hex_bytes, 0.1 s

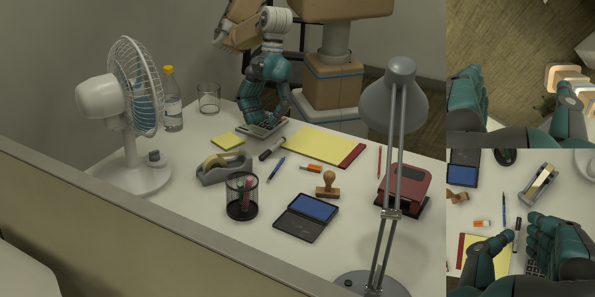R 98 688 1262, -12 94 -32, -88 5 47, 26, tips 0 -27 180, 43 25 183, 14 25 183, -14 25 183, -43 25 183. L 1171 395 1478, 0 100 -3, -98 0 -18, 156, tips 0 97 180, 43 -93 183, 14 -93 183, -14 -93 183, -43 -93 183. Camera 815, -2 53 85, 100 3 0

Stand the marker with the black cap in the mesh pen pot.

7EE7D68C1800707866D3E800800800800800800800800800800800800800800800800800800800800800000800800800800800800800800800800800800800800800
